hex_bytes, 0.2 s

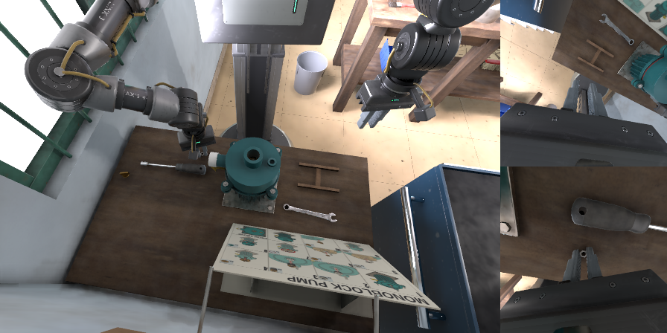R -162 744 425, 0 100 0, -96 0 -29, 12. L 297 477 362, 0 100 0, -99 0 -12, 18. Base. Camera 758, 1 89 45, 100 -1 0

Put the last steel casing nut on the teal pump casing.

8077FF809800800800FFF800800800800800800D5F800800800
